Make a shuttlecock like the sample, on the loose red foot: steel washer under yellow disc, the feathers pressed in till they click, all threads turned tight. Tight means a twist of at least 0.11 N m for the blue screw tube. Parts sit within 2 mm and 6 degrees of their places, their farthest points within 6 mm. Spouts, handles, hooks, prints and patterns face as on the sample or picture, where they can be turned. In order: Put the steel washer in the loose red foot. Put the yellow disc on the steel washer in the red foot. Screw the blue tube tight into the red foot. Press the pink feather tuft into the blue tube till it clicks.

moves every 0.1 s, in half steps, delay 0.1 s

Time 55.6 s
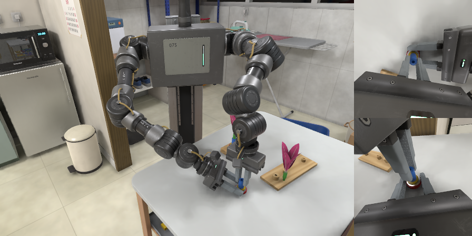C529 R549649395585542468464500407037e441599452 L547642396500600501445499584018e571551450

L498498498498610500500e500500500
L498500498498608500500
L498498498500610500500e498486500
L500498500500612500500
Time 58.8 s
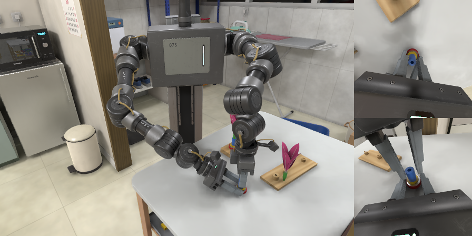C529 R549649395585542468465500406037e441599452 L547642396500600500502500400025e571556450

L500500500500390500500e498496498
L500498500500390500500e500496498
L500500502500390500500e502498498
L500500502500388500500e502500498
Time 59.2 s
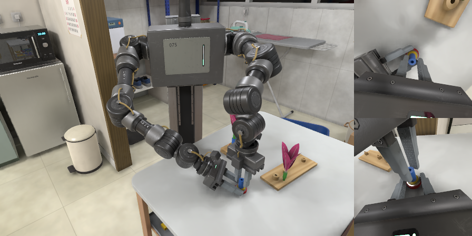C529 R549649395585542468465500406037e441599452 L547642396500600500575500434025e571556450

L500500500500390500500e500502498
L500500500500390500500
L500498500500390502500
L500500500500390502500
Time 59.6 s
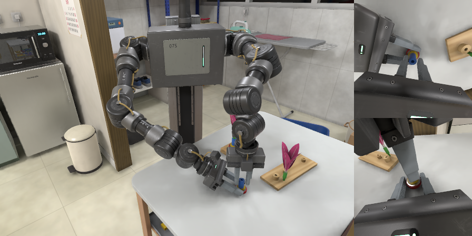C529 R549649395585542468465500406037e440600452 L547642396500600500599500511025e571558450

L502500500500398500500
L500500502500436500500e494504500
L500500502500476500500
hold
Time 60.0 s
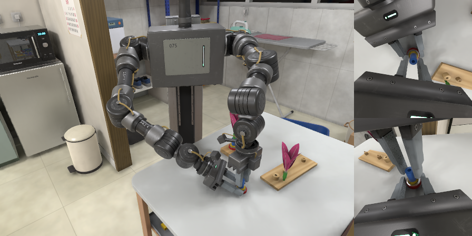C529 R549648395585542468465500406037e441598452 L547642395500600500576500565025e571560450

hold
L500498498500506500493
L500498500500518500500
L500498500500554500493
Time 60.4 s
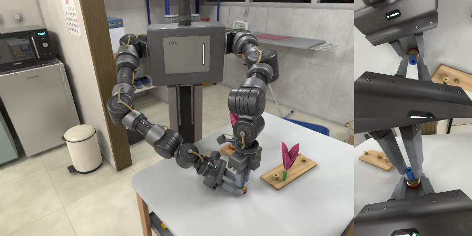C529 R549649395585542468465500406037e441599452 L547642396500600500578500563019e571560450

L500498500500592500500e500478498
L500500500500608500493
L500500502500610500504
L500500502500610500500
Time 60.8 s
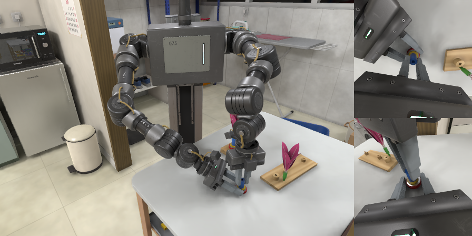C529 R549649395585542468465500406037e441598452 L547642396500600500600500501018e571556450

L500500500500610498500
L502498500498610498500
L502500500498612500500
L502500500498610500500
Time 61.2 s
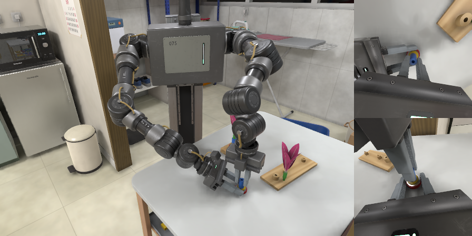C529 R549649395585542468465500406037e441598452 L547642396500600500568500427018e571551450

L502500500498610498500e498496502
L502498498498608498500
L502500498498608500500e500498502
L502498498498610500500e502500500
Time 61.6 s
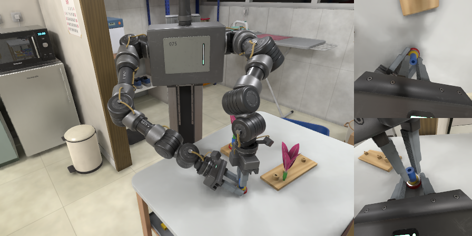C529 R549649395585542468465500406037e441598452 L547642396500600501493501400018e571550450

L504500498498610500500e502504500
L504500498498610498500e502500498
L502500496498610498500e498498498
L502500496498610500500e502500498
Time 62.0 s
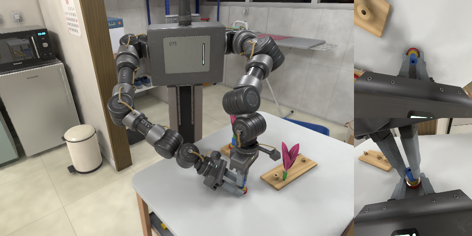C529 R549649395585542468465500407037e442598452 L547642396500600501422500438018e571550450

L502500498498610500500e502504500
L502500496498610500500e502498498
L500498496498612500500e500500498
L500498496496612500500e500500502
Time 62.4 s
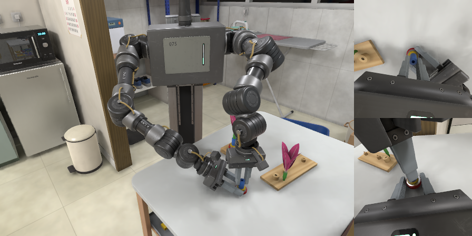C529 R549649395585542468464500407037e441598452 L547642396499600501401499516018e571550450

L500500498498610500500e502502498
L500500498498610500500e496500502
L500500498498610500500e500500500
L498500498498612500500e498500500
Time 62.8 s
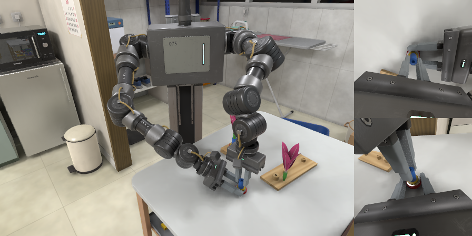C529 R549649395585542468464500407037e441599452 L547642396499600501444499583018e571550450

L498500498498612500500e498498500
L498498498498612500500e496496502
L498500500498610500500
L498500500498610500500
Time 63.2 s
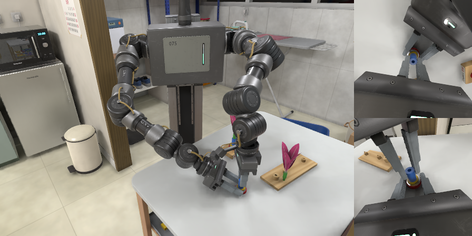C529 R549649395585542468464500407037e441599452 L547642396500600500524500597018e571549450

L498498500500604500500
L500498500500566500500
hold
L500500500500504500500
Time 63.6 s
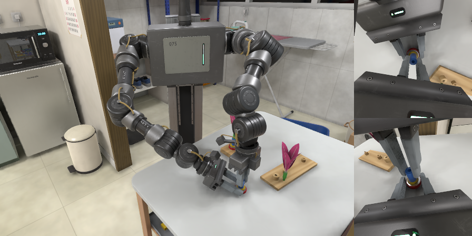C529 R549649395585542468465500406037e441599452 L547642396500600500574500567018e569546450

hold
hold
hold
hold
L500500500500494500510
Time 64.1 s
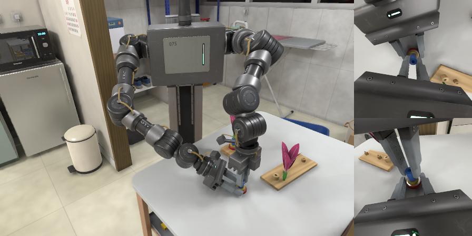C529 R549649395585542468465500406037e441599452 L547642396500600500575500566018e569546450

L500500500500482500507
L500500500500446500500
L500500500500408500500
L500500500500392500500
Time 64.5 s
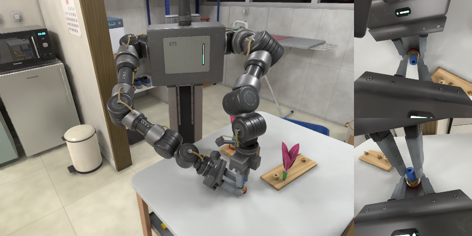C529 R549649395585542468465500406037e441599452 L547642396500600500553500585025e570548450

L500500500500390500500
L500500500500390500500
L500500502500390500500
L500500500500388500500
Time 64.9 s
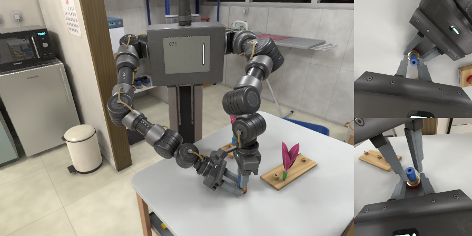C529 R549649395585542468465500406037e441599452 L547642395500600500473500596025e571553450

L502498500500392500500
L500500502500390500500e500512498
Re500500500 L500500500500390500500e496502500
L500500500500390500500e498500498
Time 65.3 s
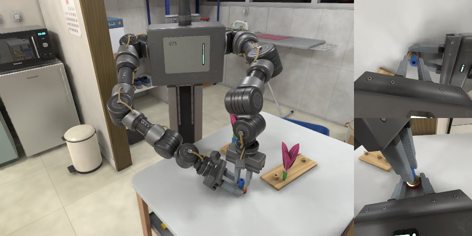C529 R549648395585542468465500406037e441598453 L547642396500600500411500546025e571556450

L500500502500390500500e500500498
Re498502498 L500498500500388500500e498496500
L500502500502390500500e496500498
L500500500500390500500
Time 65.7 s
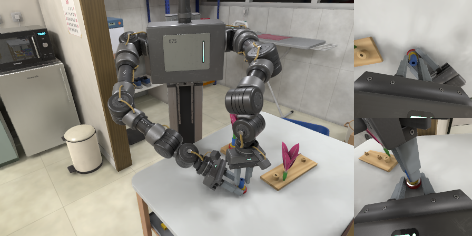C529 R549649395585542468465500406037e441599452 L547643396500600500406500466025e571556450

L500496498500390500500e502496500
L502498500500390500500
L500498502500388500500e498496500
L500502502500388500500e500498502
